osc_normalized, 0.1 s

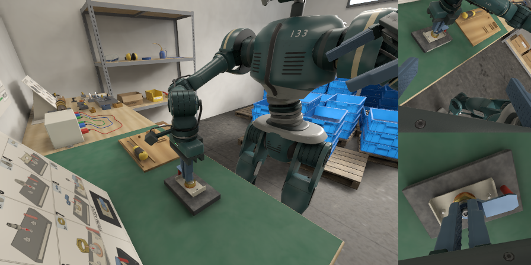R 491 -13 67, 0 -2 -100, -14 -99 2, 9. L 284 230 350, 34 -77 -55, -75 -57 34, 110. Base. Camera 716 337 388, -56 -72 -42, -78 63 -3

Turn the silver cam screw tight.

[0.000, -0.002, 0.000, -0.003, 0.001, -0.004, 0.65, 0.000, 0.000, 0.000, 0.000, 0.000, 0.000, -1.00, 0.000, 0.000, 0.000]
